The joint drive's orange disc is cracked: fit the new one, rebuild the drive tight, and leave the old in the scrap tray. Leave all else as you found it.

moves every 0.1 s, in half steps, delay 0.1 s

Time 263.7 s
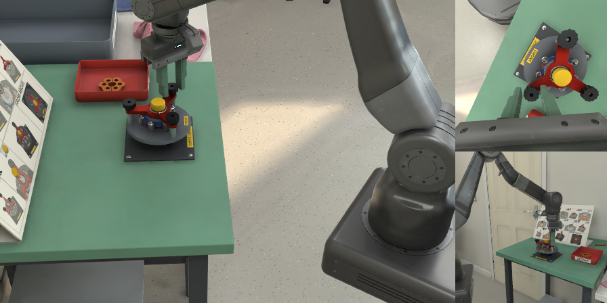C540 R475695526500600500429500429025e535581483

R502498500500608502500
R502498500500616500500
R502498500500616500495
R502498500500616500500
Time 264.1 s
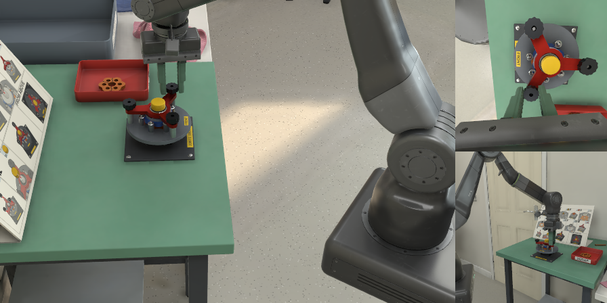C540 R475695526500600500400500490025e535581483

R502498500500616500500
R502498500500614500500
R502498500500614500500
R502498500500616500500
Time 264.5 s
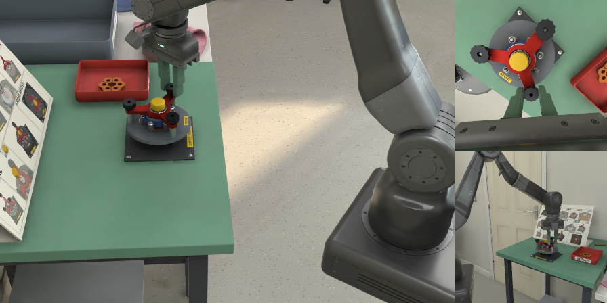C540 R475695526500600500430500571025e535581483

R502498500500616500500
R502498500500614502500
R504498499500614502500
R504498499500616500500
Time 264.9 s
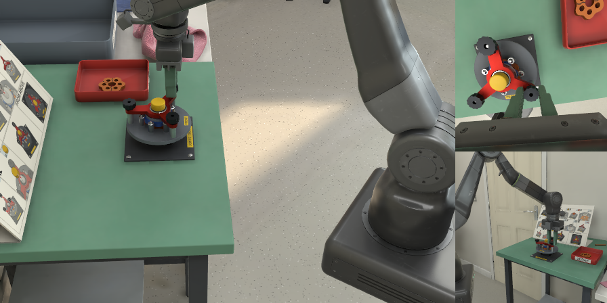C540 R475695527500600500510500599025e535581483

R504498499500616500500
R502498500500616500500
R502498500498614500500
R502498500498614500500
